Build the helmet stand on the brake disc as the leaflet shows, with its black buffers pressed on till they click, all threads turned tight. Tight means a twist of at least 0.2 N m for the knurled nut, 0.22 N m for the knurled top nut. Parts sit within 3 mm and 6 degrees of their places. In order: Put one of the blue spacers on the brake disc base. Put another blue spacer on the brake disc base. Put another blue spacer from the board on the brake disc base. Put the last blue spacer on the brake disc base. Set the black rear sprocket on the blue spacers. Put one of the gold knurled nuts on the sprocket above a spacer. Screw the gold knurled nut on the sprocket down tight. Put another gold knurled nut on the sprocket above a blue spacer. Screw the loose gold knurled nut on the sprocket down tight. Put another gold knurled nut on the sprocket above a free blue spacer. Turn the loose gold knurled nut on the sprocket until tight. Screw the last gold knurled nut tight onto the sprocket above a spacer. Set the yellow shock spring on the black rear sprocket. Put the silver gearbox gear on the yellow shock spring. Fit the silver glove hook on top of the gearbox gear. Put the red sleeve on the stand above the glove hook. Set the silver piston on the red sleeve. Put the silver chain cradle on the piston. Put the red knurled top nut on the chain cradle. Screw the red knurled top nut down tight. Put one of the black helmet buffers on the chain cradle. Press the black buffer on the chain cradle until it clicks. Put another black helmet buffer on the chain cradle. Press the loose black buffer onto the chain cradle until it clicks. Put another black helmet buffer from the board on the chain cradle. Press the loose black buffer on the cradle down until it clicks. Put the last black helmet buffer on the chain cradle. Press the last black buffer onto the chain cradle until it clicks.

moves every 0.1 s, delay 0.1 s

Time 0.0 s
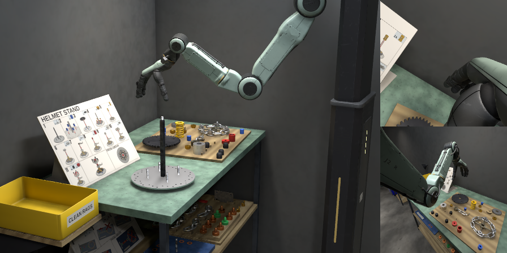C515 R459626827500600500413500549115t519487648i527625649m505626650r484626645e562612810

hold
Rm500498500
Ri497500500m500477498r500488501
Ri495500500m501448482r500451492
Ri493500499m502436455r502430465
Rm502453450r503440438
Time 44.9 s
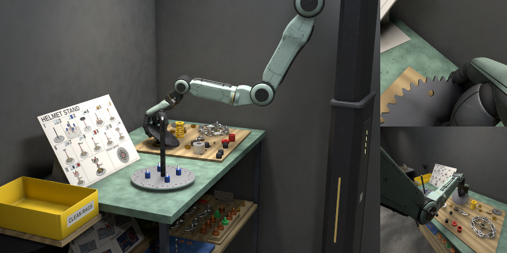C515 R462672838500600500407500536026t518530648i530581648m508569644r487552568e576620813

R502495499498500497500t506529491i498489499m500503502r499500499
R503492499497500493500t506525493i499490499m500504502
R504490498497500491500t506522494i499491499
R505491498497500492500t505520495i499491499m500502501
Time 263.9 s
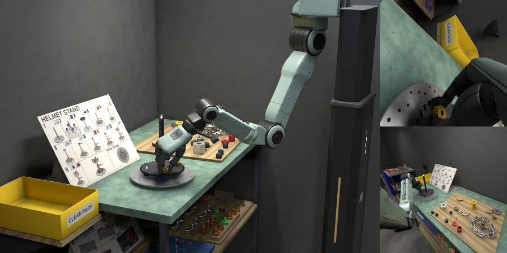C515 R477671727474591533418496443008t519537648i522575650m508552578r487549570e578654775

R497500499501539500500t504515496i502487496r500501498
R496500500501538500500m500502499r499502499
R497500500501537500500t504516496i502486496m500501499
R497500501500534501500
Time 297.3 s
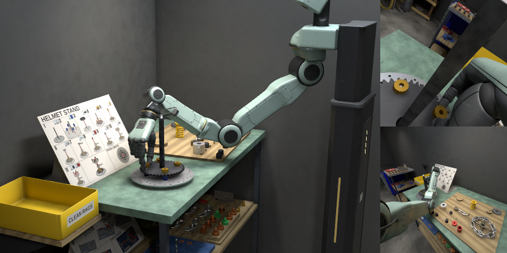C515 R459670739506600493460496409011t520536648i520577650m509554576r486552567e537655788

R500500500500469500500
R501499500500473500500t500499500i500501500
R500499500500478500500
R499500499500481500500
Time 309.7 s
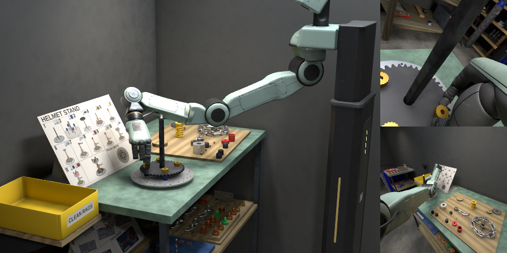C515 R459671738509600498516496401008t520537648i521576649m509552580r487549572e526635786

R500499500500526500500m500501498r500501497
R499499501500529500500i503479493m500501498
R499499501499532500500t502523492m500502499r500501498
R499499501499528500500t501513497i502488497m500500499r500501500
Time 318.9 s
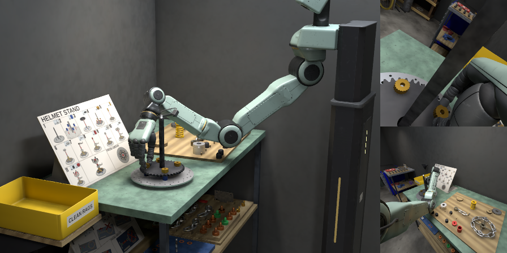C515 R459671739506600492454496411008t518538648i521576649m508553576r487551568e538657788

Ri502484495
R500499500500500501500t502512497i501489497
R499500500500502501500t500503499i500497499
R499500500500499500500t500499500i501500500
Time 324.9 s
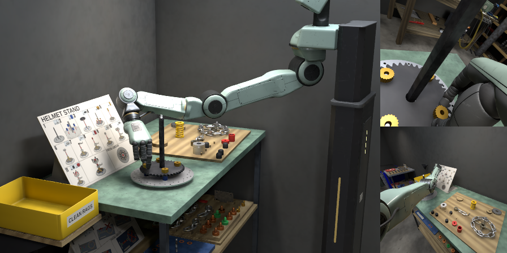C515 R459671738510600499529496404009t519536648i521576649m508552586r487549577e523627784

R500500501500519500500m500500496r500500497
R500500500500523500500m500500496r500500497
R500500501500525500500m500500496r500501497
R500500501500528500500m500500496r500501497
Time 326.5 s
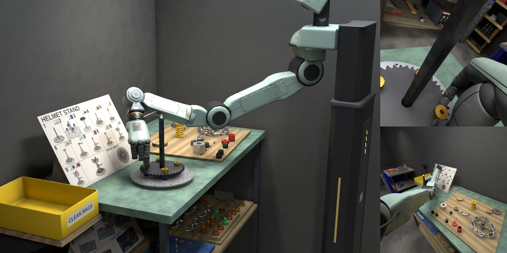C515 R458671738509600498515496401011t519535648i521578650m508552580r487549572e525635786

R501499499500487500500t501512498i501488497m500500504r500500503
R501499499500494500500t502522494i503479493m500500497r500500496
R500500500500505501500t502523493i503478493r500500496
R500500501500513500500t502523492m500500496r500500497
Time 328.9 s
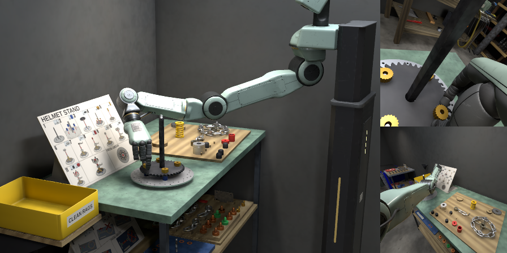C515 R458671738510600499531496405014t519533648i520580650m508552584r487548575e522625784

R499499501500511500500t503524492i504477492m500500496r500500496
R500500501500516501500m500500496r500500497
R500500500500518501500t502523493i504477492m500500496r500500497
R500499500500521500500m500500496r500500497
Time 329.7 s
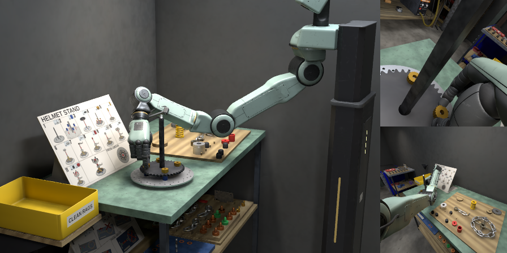C515 R459671738508600495485496401008t519537648i522575650m508552578r487550571e532647788

R500500501500523500500t502516495i501484494m500502498
R500500501500510500500t502515496i502485495r499502499
hold
Rt502517495i503483495
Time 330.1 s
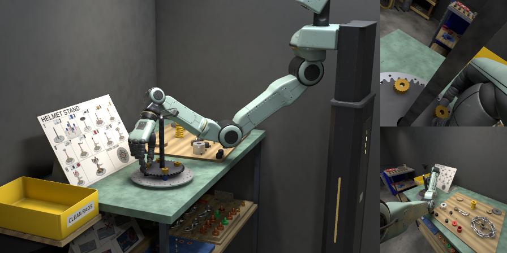C515 R459671738506600492454496411009t520537648i521576649m508554576r487551568e538657788

Rt501516495i503484495
R500499500500501500500t500507498i501493498
R500499500500503500500t500499500i499500500
R500500500500492500500i499501500
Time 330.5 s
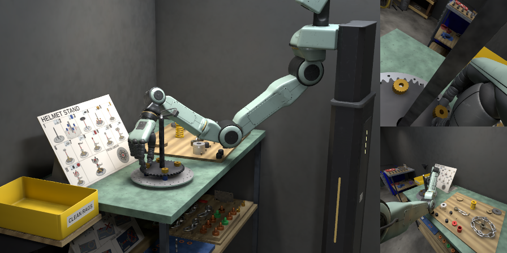C515 R458671738506600492452496412010t520536648i521576650m508554575r486552568e538657788

R500500500500476500500t500499500
R499500500500469500500i500501500
R499500499500469500500t500499500
R500499499500472500500
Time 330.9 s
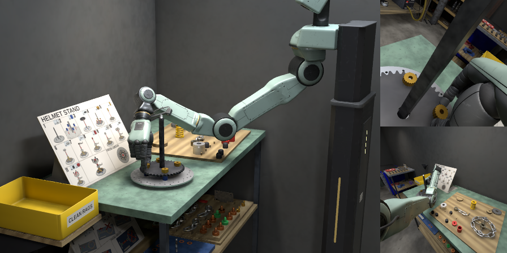C515 R458671738508600495485496401013t520535648i520578650m508554575r486552568e533649788

R501499500499476500500
R500499500500479500500
R500500500500481500500
R500499499500484500500t499502500i500498500m500498514r501496512
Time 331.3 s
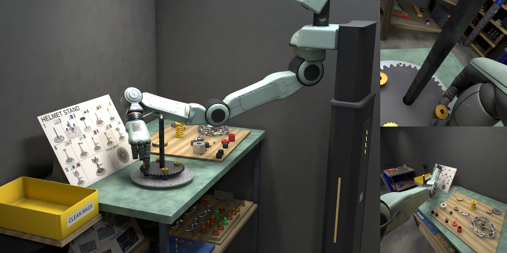C515 R458671738509600498521496402013t520534648i521579650m508554575r486552568e525634786

R501499499500489500500
R500499500500497500500t500509498i501491498m500499509r500498507
R500500501500507500500t502518495i503483495m500501498r500501498
R500500501500515500500t502524492i504477492m500500496r500500496
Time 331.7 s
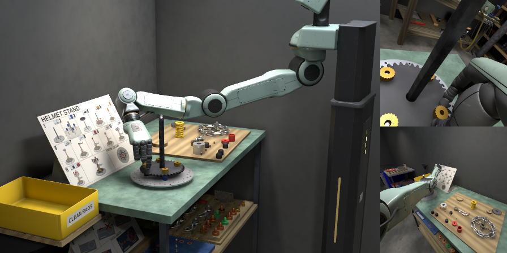C515 R459671738510599499531496405009t520536648i521576650m508552588r486548578e522624784

R500500500500517500500m500500496r500500497
R500500500500519500500m500500496r500500497
R500500501500523500500t504522493r500500497
R500500501500525500500t504520494i503480493m500500496r500501497
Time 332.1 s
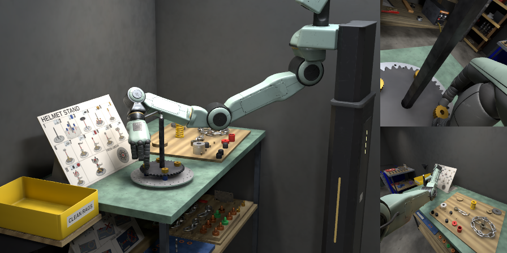C515 R459671738509600496504496400008t518537648i522575650m508553582r486549573e527638786

R500500501500528500500t504519494i502482494m500500496r500501497
R500500501500531500500t504518495i502483495r500501497
R500500501500529500500t502510497i501490497m500500499r500500499
R500500501500518500500t500502500i501498500m500500502r500499501
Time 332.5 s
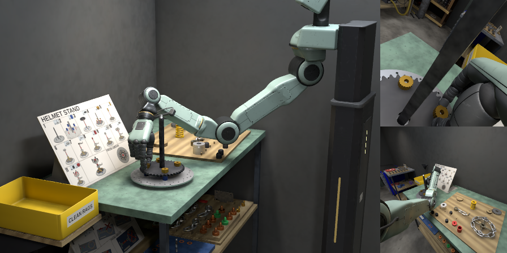C515 R459671738507600493461496408008t519537648i521576650m508553578r486550570e535653788

R500500500500502500500t499499500i501500500r500499502
R499500500500482500500
R499500500500469500500t500500499i500500499
R500500499500468500500t500499500i500500499
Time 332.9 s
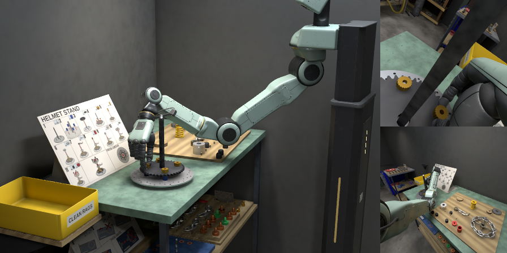C515 R458671739507600493469496405011t519535648i522578650m508553580r486549571e536654788

R500500499500470500500
R501499500500474500500
R500499500500479500500i499500500
R500500500500481500500
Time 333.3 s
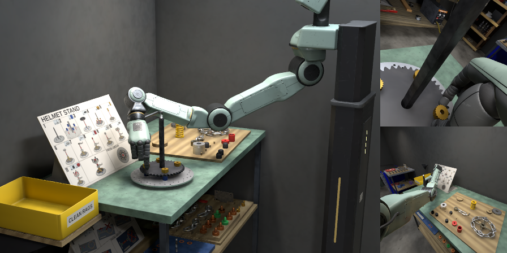C515 R459671738509600497511496401012t519534648i522578649m508553580r486549571e527639786

R500499500500482500500t500501500i498503500m500500510r500500508
R500499499500487500500t501504500i500498500
R500499499500494500500t502513497i502489497m500500505r500500504
R500500500500504500500t502522493i503479494m500500496r500500497
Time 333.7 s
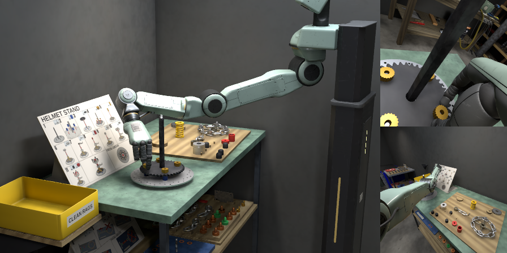C515 R459671738510599499533496406011t519535649i521578649m508552589r486549578e522624784

R500500500500513500500t502524492i503479493m500500496
R500500501500517501500t503524492i503479493m500500496r500500497
R500500500500519501500m500500496r500500497
R500499500500522500500r500501497
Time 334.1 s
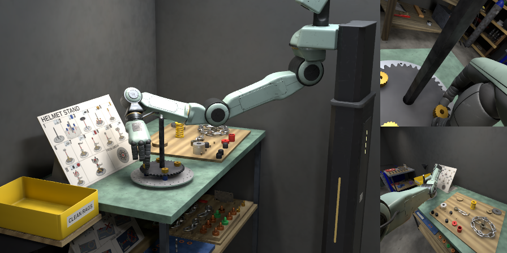C515 R458671738509600497515496401008t519538648i521576649m509553584r487549574e525634786

R500500501500524499500m500500496r500501497
R500500501500527500500m500500496r500501497
R500500501500531500500
R501500501500531500500t501518494i502484495r500500498
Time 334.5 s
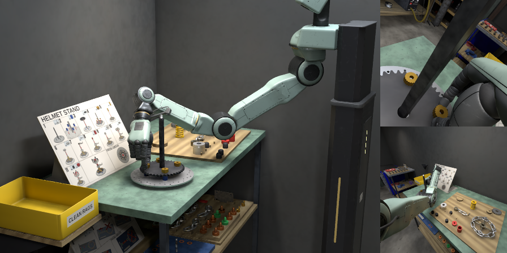C515 R458671738508600494476496403008t520537648i521576649m509553578r486550570e532648788

R500499500500521500500t500506499i501495499m500500501r500500501
R500500500t500499500i501500500m500500502
R500500500500488500500i500501500
R500500500500472500500
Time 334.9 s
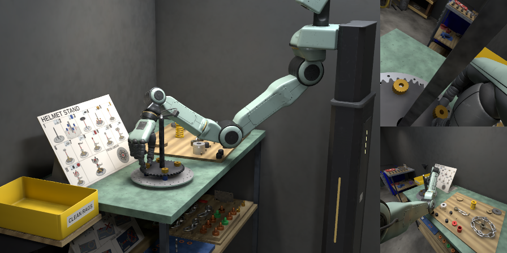C515 R459671738506600493455496411010t519536648i521577649m509553579r486550571e539657788

R499500499500467500500
R499500499500469500500
R500499500500473500500
R500499500500478500500t499501500
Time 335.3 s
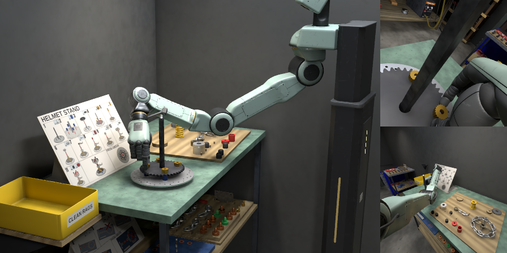C515 R458671738509600496500496400011t520535648i521578649m509553579r486550571e530644787

R500499499500480500500
R500499499500481500500i499501500m499500507r500499506
R501499500500486500500t501510497i501492498m499500508r500499507
R501500500500492500500t502519494i503483495m500500503r500500503
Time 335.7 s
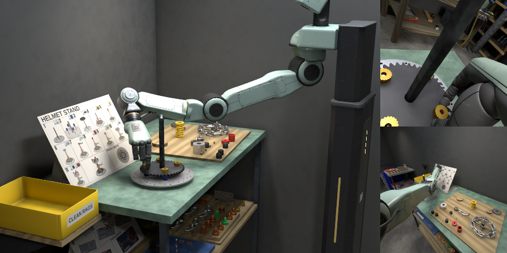C515 R458671738510600499530496405011t520535649i520579649m508552583r487549574e523628785

R500500500500501500500t503525492i504478493m500500497r500500497
R500499500500511500500t502523492
R500499500500516500500m500500496r500500497
R500500500500517500500m500500496r500501497
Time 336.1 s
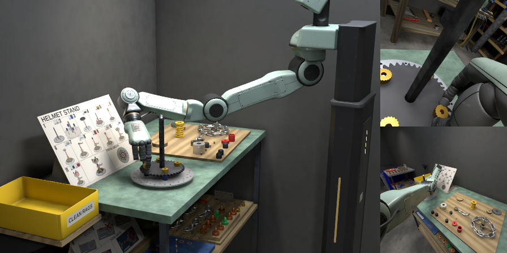C515 R459671738510600498523496403007t519538648i522576649m508552582r487549573e523629785

R500500500500520500500t504523493r500501497
R500499500500524500500m500500497r500501497
R500500500500527500500
R500500501500530500500m500501498r500501498
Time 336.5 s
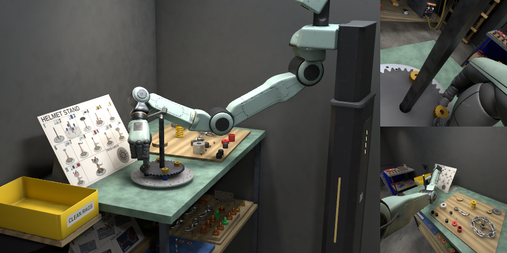C515 R459671738509600496491496400007t518538648i522576649m508552578r486550570e529643787

R500500501500532501500t504520494i501483495
R500500500500525501500t502509498i501492498
R500500500500513500500t499500500i501500500m500499501r500499501
R499500500500494500500t499499500i501500500
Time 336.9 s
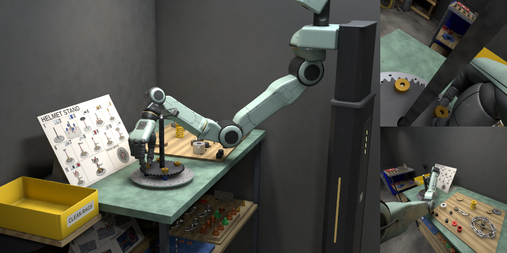C515 R459671738506600493453496412009t519537648i521576649m508553577r486551568e538657788

R499500500500475500500i500501500
R499501499500467500500t500500499
R499500499500469500500
R500499500500472500500
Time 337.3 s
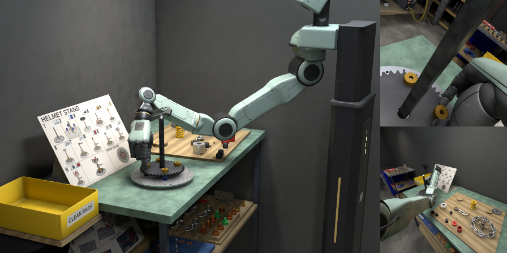C515 R458671738508600495486496401011t519535648i522578650m508552578r486550569e533649788

R501499500500476500500
R500499499500480500500
R499500499500482500500
R500499500500484500500t501505499i499496499m500500511r500499510
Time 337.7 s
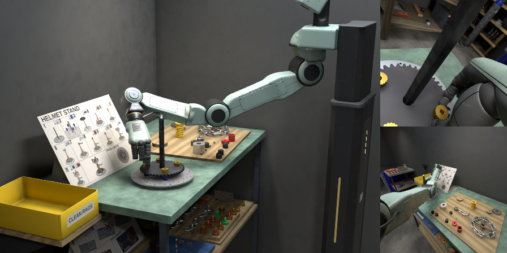C515 R458671738509600498521496402011t519535648i522578650m508552578r486550569e525634786

R501499500500489500500t502514496i501486496m500500508r500499507
R501499500500497500500t503523493i503478493m500501502r500500502
R500500500500507500500t503523493i503479493m500500496
R500500500500515500500i503479493m500500496r500500497
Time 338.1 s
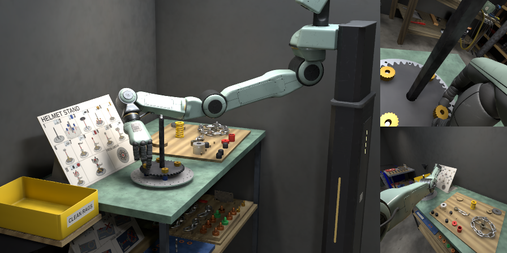C515 R459671738509600499532496405008t519537648i522575649m508552584r487549575e522624784

R500499501500518500500m500500496r500501497
R500500501500519500500m500500496r500501497
R500500500500522500500r500501497
R500499501500525500500m500501497r500501497
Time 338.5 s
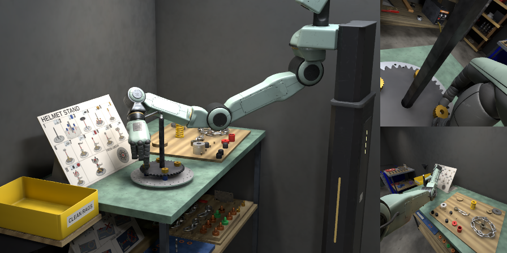C515 R458671738509600497504496400008t519537648i521576649m508552579r486550571e527638786

R500500501500528500500
R500500501500532500500
R500499501500529500500t501513496i502487496
R500500500500518500500t500502499i500498499m500499501r500500501
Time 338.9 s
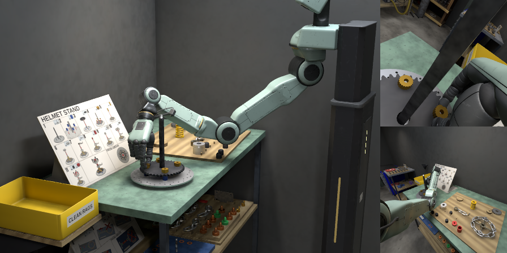C515 R459671739507600493461496408008t519537648i521576649m508553576r486551569e536653788

R500500500500502500500t500499500i500501500
R500500500500483500500
R499500500500470500500t500499500i500501500
R499499499500468500500t499500500
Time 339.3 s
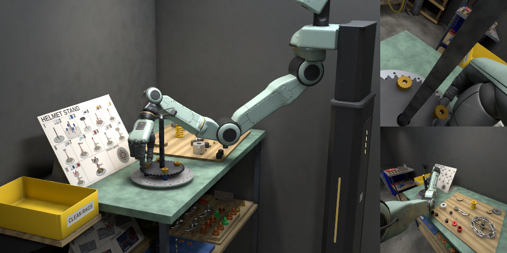C515 R459671739507600494468496405011t519535648i521578650m508552577r486551569e537655788

R500499499500470500500
R501499500499474500500t500501500i500499500
R500499500500479500500
R500500500500481500500
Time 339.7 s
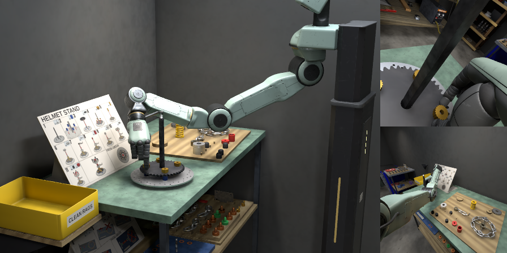C515 R459671738509600497510496401011t519535648i521578650m508552577r486551569e527639787

R500500499500482500500t501500501i500502501m499500512r500497510
R501500499500487500500t501501500i500499500
R501499500500493500500t501511497i501489497m500501507r500499506
R500500500500503500500t502520494i503479494m500501498r500501497
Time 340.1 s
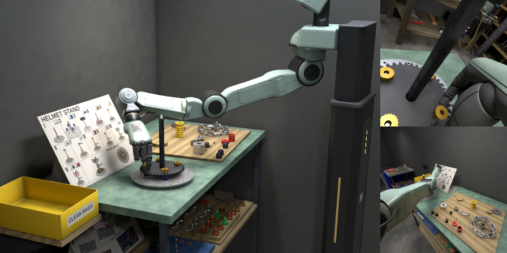C515 R459671738510600499533496406011t520535649i521578650m508552588r487548578e522625784

R499499500500512500500t502524492i503478492m500500496r500500496
R500499501500517500500m500500496r500500497
R500499501500518500500t503524492i504479492m500500496r500500497
R499499501500521500500m500500496r500501497
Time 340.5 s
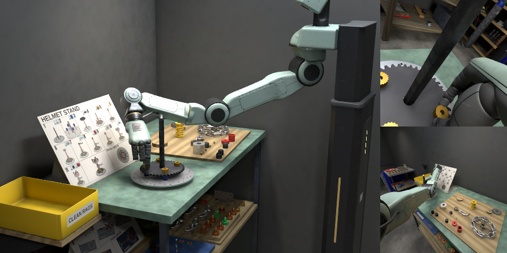C515 R459671738509600497515496401008t519537648i521575649m508552583r487549574e525633786

R499499501500525500500m500500496r500501497
R500499501500527500500i502479493m500500496r500501497
R500500501500530500500
R500499501500531500500t505522493i502480493m500501497r500501497
